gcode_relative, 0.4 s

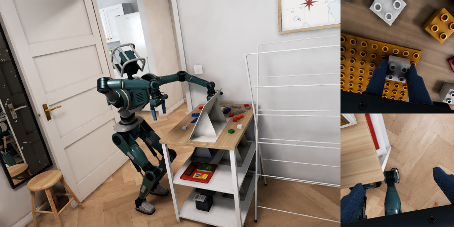R 409 -255 997, 0 0 -100, 0 -100 0, 110. L 513 437 787, -1 1 -100, 10 -100 -1, 30. Base. Camera 1276 -1538 1531, -49 81 -33, 87 47 -17

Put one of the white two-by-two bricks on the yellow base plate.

T2 G91 G1 X-1.1 Y0.3 Z-10.1 A0.0 B0.0 C0.0 S0.0
